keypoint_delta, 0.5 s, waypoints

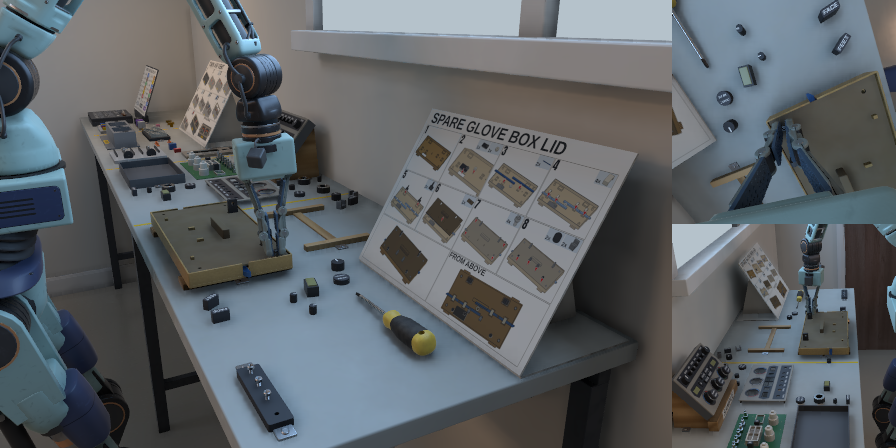R -112 366 951, 6 100 -2, -96 5 -26, 8. Base. Camera 422, 0 33 94, 100 1 0

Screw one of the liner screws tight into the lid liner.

R499501499488500474513500525 B500500500
